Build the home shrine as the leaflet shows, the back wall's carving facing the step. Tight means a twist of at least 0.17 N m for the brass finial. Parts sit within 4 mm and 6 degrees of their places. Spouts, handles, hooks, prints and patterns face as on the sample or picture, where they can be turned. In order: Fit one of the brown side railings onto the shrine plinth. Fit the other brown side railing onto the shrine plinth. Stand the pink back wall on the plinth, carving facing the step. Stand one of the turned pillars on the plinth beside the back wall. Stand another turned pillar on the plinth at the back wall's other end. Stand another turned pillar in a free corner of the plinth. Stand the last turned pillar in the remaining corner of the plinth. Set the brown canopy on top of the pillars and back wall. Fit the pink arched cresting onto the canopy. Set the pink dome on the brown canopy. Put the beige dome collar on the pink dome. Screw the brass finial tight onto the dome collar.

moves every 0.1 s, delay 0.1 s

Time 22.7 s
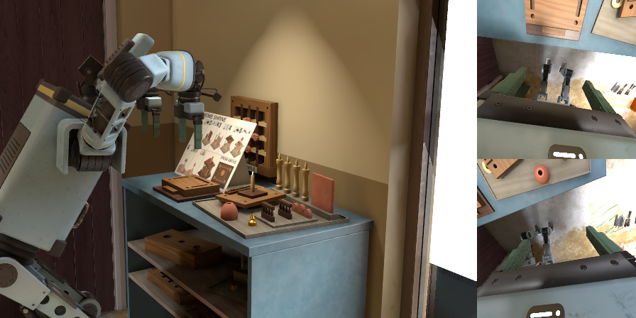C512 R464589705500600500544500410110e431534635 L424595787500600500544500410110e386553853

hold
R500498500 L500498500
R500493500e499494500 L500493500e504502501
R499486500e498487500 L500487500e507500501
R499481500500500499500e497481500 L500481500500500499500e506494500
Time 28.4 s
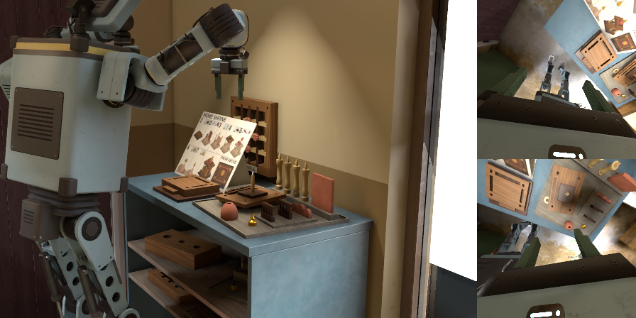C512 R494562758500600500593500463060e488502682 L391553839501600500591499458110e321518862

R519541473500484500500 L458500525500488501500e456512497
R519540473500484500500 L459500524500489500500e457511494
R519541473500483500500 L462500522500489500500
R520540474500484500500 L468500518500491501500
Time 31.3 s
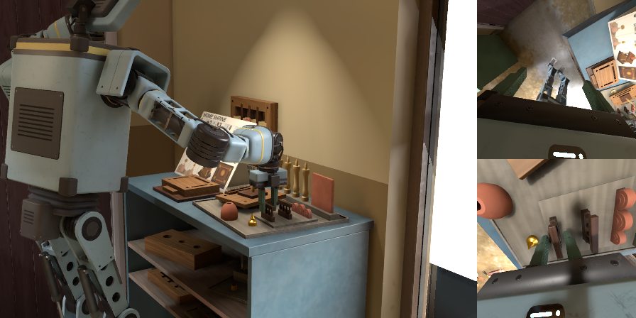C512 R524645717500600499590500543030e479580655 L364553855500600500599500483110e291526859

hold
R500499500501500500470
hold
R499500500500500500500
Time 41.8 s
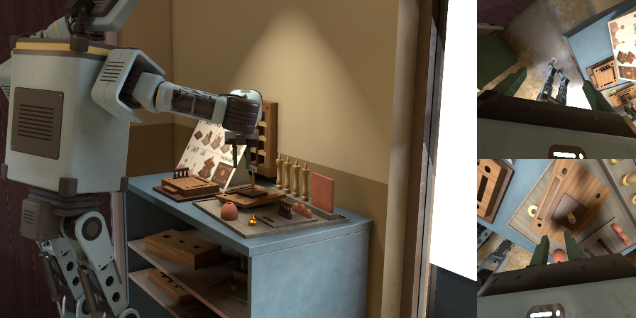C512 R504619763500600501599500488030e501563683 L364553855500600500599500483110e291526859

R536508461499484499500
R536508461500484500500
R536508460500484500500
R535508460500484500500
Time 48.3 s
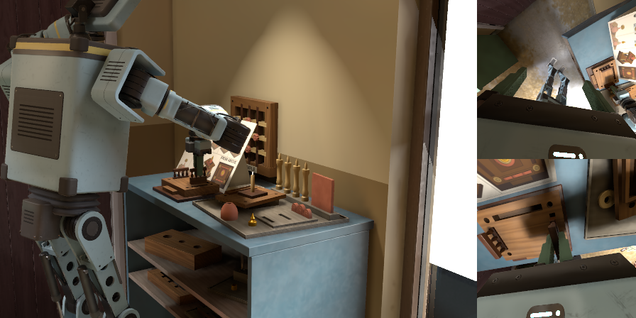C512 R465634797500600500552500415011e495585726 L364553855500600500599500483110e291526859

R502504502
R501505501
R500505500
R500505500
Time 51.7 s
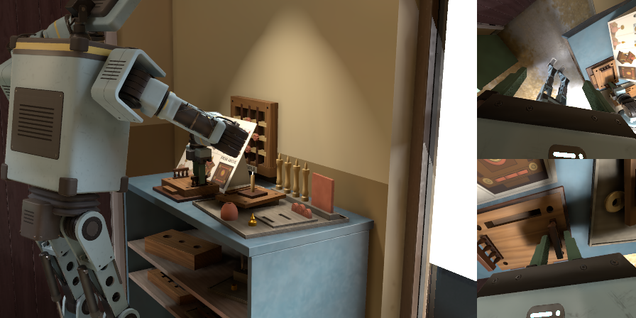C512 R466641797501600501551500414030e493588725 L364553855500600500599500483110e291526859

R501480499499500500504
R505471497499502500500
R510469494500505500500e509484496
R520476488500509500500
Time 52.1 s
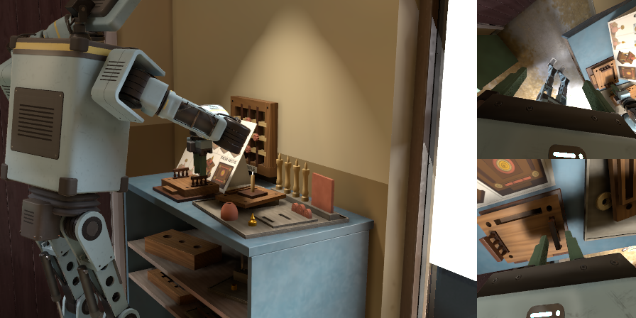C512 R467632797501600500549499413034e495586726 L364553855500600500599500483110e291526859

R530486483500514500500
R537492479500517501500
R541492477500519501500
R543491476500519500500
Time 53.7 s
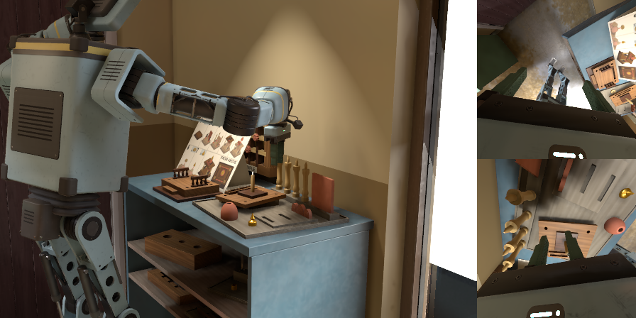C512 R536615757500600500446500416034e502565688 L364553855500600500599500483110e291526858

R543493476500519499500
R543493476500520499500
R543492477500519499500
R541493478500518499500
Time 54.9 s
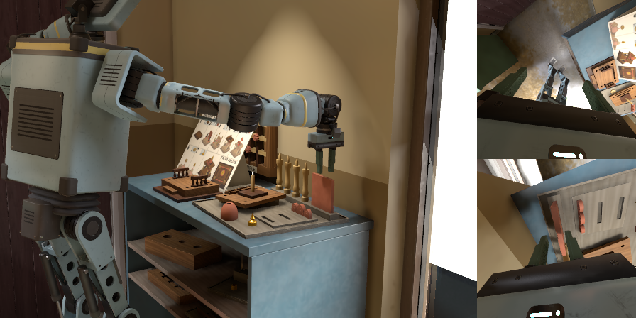C512 R570618737500600500410500456034e504564698 L364553855500600500599500483110e291526858

hold
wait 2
R497506501
R495513501
R496520500499501500500
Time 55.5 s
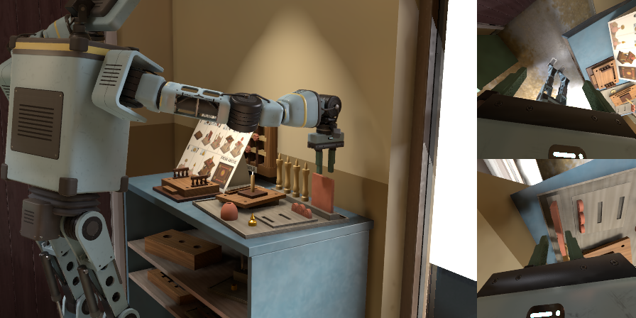C512 R570619737500600500410500456034e504564697 L364553855500600500599500483110e291526858

R497523500
R498520500500500500500
R500514500
R500507500
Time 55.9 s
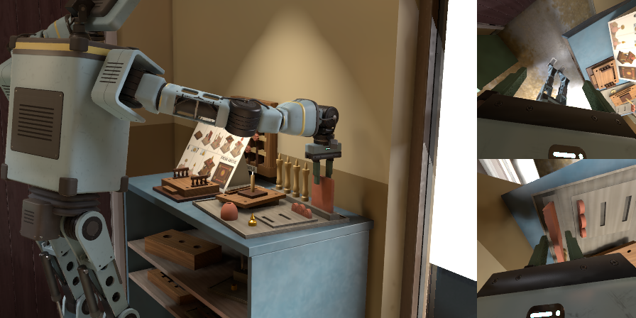C512 R569627737500600499410500457034e503567697 L364553855500600500599500483110e291526858

hold
R500500500
R500500500500500500467
hold
hold
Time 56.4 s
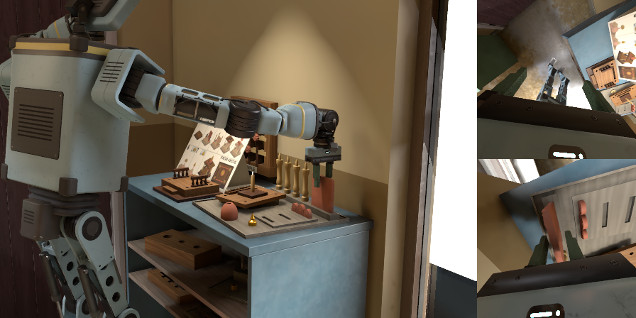C512 R569629737500600500410500457032e503568697 L364553855500600500599500483110e291526858

hold
hold
hold
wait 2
R500490501
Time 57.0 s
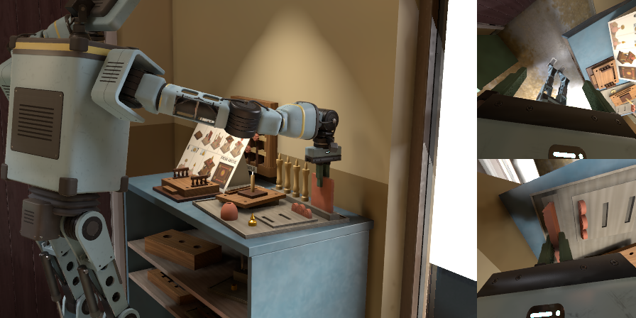C512 R569629737500600500410500457010e503568697 L364553855500600500599500483110e291526858

R500480501
R497471501500498500500
R492469502500495500500
R487474505500490500500
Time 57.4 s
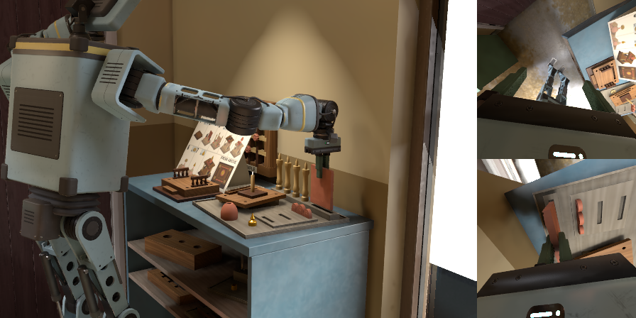C512 R568620738500600500411500455010e503566696 L364553855500600500599500483110e291526858

R481484508500486500500
R476490510500484501500
R475489510500482501500
R474489510500481501500
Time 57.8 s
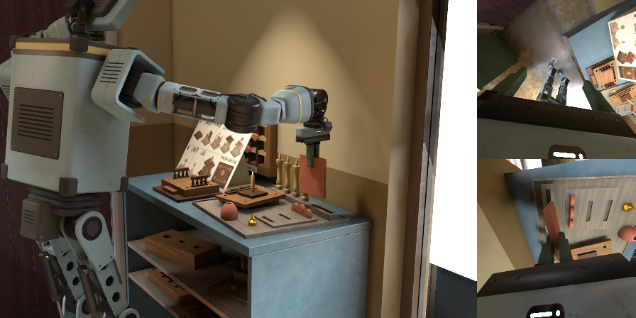C512 R559613741500600500422500437010e503563690 L364553855500600500599500483110e291526858

R474489511500481500500
R474489511500482501500
R474489510500482501500
R475489511500481501500
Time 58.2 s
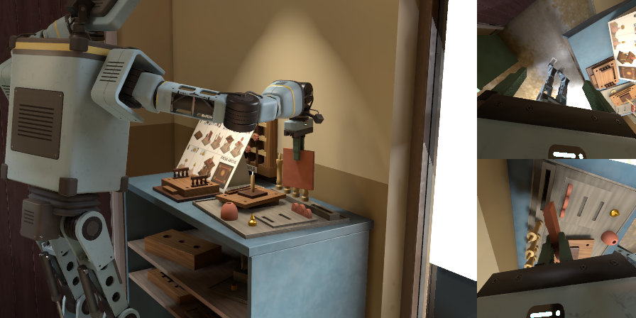C512 R548608746500600500443500418010e502562685 L364553855500600500599500483110e291526858

R475489511500481501500
R475488511500481500500e500494496
R475488512501481500500
R476489513501482501500
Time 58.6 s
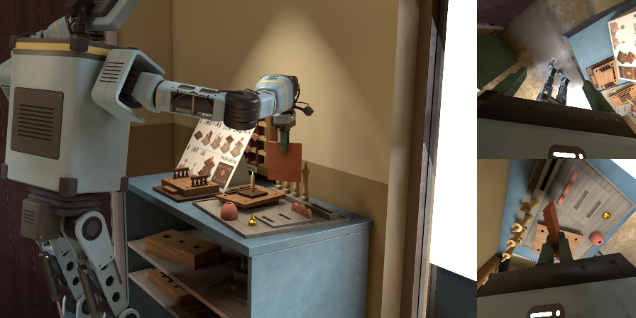C512 R539603750500600500466500406010e502560683 L364553855500600500599500483110e291526858

R477489514500482501500
R477489514500481500500
R477488514500481500500
R477489514500482500500
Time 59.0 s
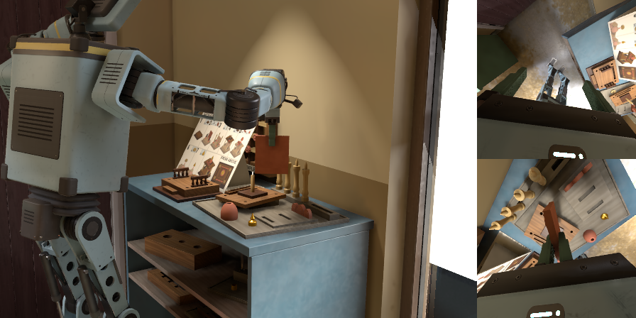C512 R527598757500600501497501400010e502560685 L364553855500600500599500483110e291526859

R477490514500481500500
R478492514500481500500
R478495515500482501500
R478498516500482501500
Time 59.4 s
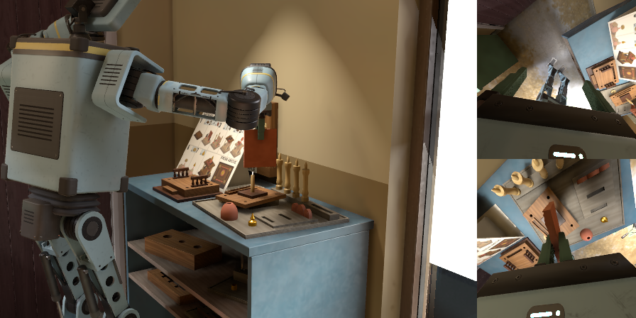C512 R519594762501600501522500402010e503560689 L364553855500600500599500483110e291526859

R479500516500481500500
R480500516500481500500e502499513
R480500516500482500500e503494513
R480501517500482500500e502497515
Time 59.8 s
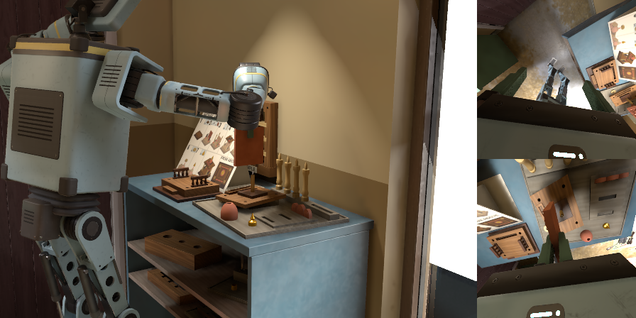C512 R509594770500600500551500414010e504562695 L364553855500600500599500483110e291526858

R480504518500481501500e501503518
R481503519501481500500e501504519
R481505519501482500500e501500518
R481504519500482500500e501496518
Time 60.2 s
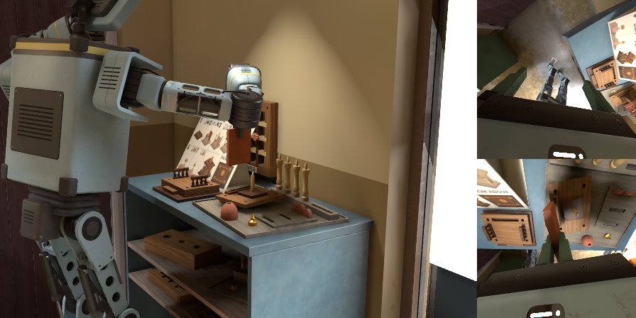C512 R500596778500600501573501432010e505562702 L364554855500600500599500483110e291526858

R481503518500481500500e500497519
R481505518500481500500
R482504519501482500500
R482503519501482500500
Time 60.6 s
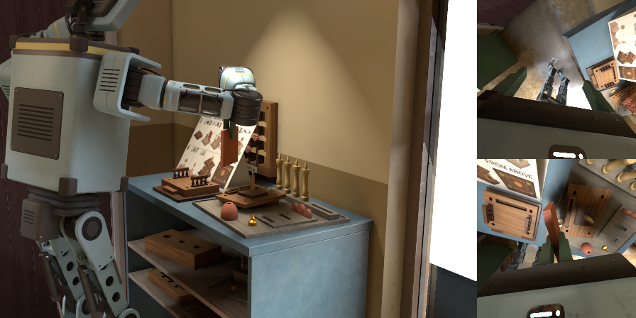C512 R492597786500600501589501455010e505561711 L364553855500600500599500483110e291526859

R482504520500481500500
R483504520500481500500
R483504521500482500500e497497522
R484504521500482500500e497491522
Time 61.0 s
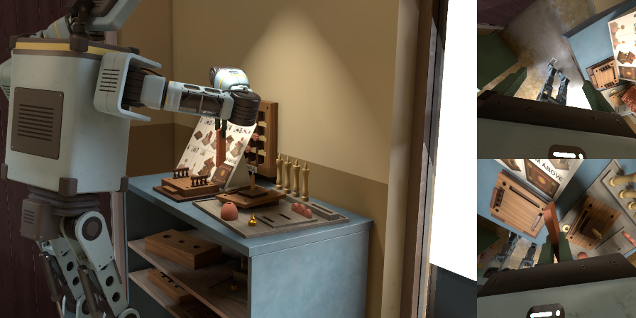C512 R485599794499600501598501479010e504563721 L364553855500600500599500483110e291526858

R485503522501481500500e496494523
R484503522501481500500e494499523
R484505522500482500500
R484503523501482500500
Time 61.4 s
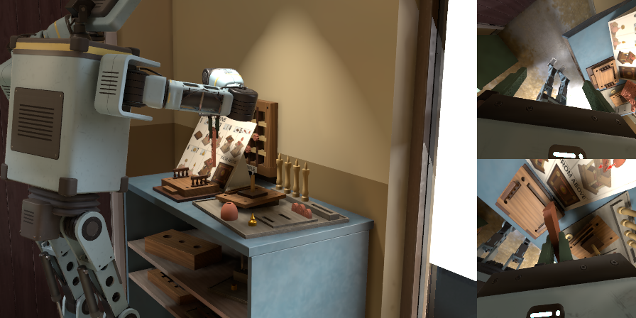C512 R477601805499600501599501510010e502561731 L364553855500600500599500483110e292526859

R484504522501481500500
R485504522500481499500
R485505521500482499500
R487509518501485500500
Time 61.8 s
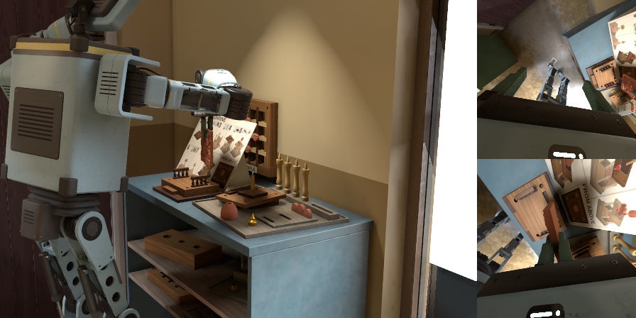C512 R472603813499600501594501534010e498562741 L364553855500600500599500483110e291526859

R490516514501488500500
R494526508500493500500
R497532503500497500500
R499527501
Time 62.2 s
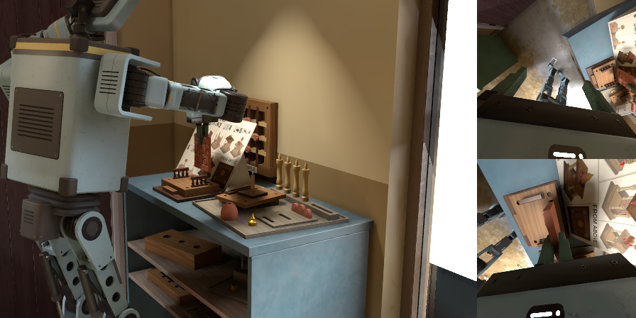C512 R467610820499600501586500551010e494565747 L364553855500600500599500483110e291526859

R500517500
R500507500
hold
hold
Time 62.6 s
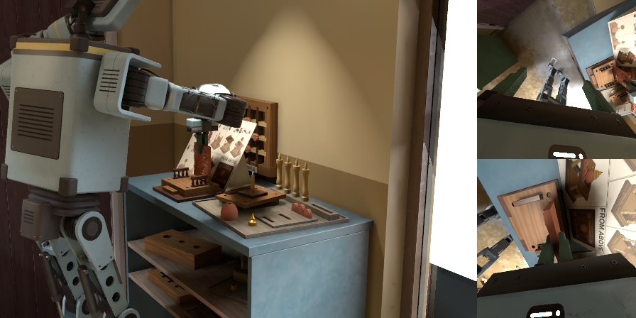C512 R467618820499600501586500551010e493569747 L364553855500600500599500483110e291526859

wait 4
R500501499
R499502498
R498504498
R499505499
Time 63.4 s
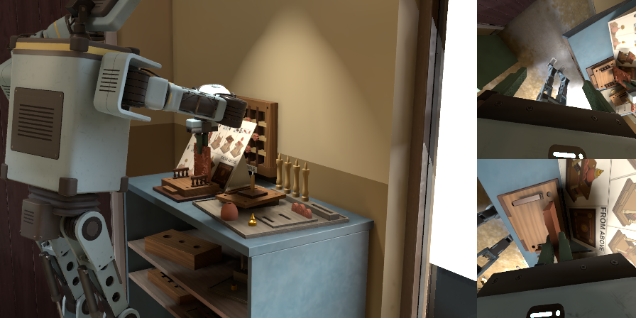C512 R467619820499600501586500551010e493569746 L364553855500600500599500483110e291526859

R500506500
R500505500
R499505500e500499501
R500506500
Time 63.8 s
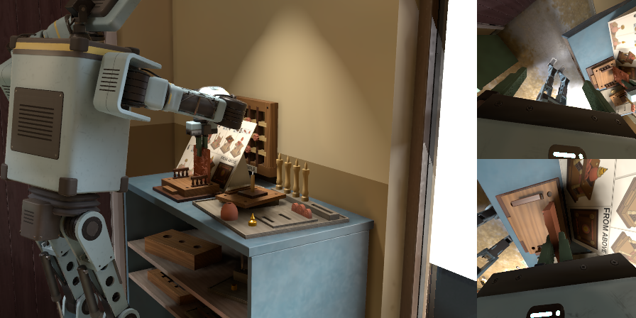C512 R466621819499600501586500551010e493570746 L364553855500600500599500483110e291526859

R500508499
R500509499499500500500
R501510499
R501511498
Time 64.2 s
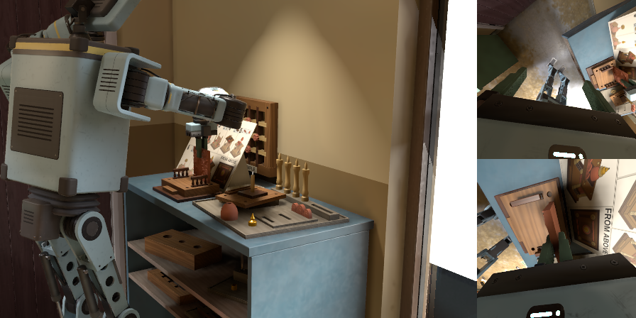C512 R466622820499600501586500551010e493570746 L364553855500600500599500483110e291526859

R501512498
R500512498
R500512498
R500512498
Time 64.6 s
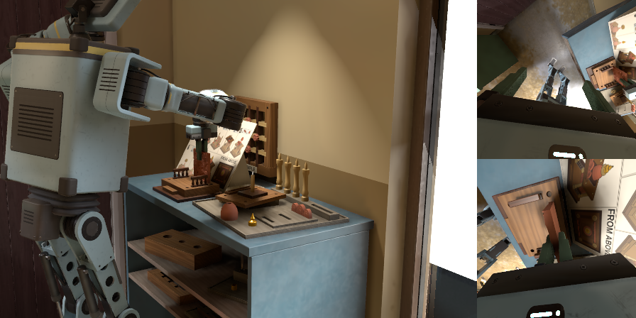C512 R466625819499600502586500551010e493571746 L364554855500600500599500483110e291526859

R501512497
R501513497
R501514497
hold
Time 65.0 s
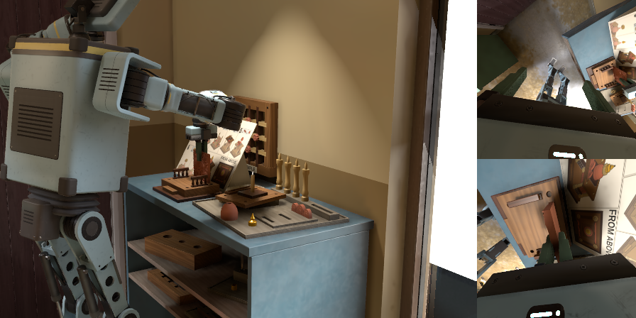C512 R466625820499600501586500551010e493572746 L364553855500600500599500483110e291526859

hold
hold
R501508498
R501503499
R501502499
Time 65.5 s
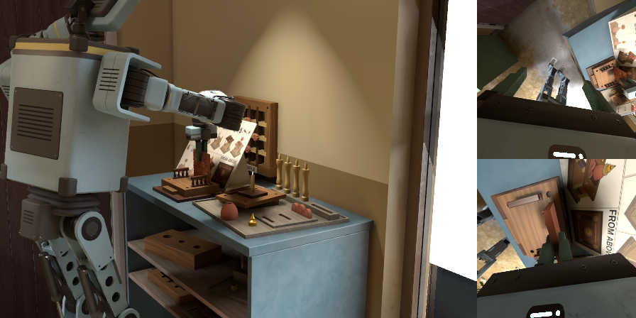C512 R466625820499600501586500551010e493572746 L364554855500600500599500483110e291526859

R501502499500500500523
hold
R501501499
hold
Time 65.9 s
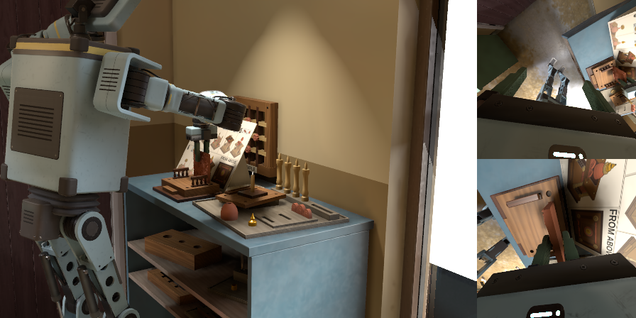C512 R466626819499600501586500551032e493572746 L364553855500600500599500483110e291526859

hold
hold
R500491500
R500480499500500500510
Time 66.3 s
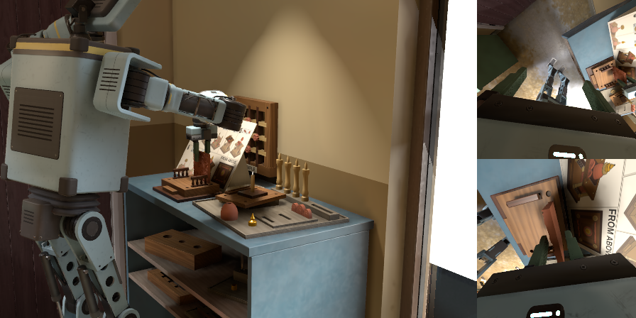C512 R467625819499600501586500551033e493572746 L364553855500600500599500483110e291526859

R501470498
R504467494
R511473485
R519484475
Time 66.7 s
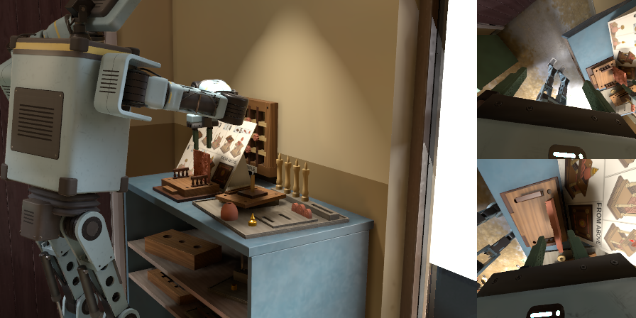C512 R468612818499600502586500551043e495567745 L364553855500600500599500483110e291526859

R528492465e517492463
R534494460e518492456
R538495462499500501500e515493456
R542496466e511494459
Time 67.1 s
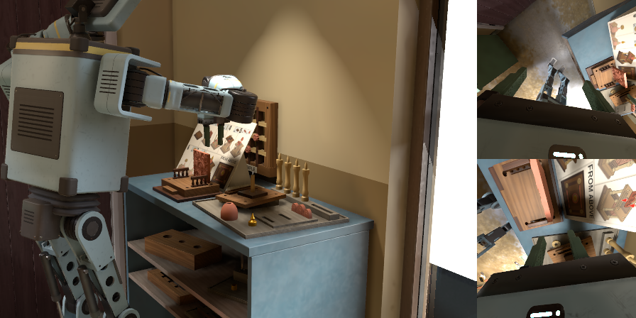C512 R481608802499600501586500551043e501563730 L364553855500600500599500483110e291526858

R547494474e507492466
R551495480e504492474
R553496489499500499500
R555495498
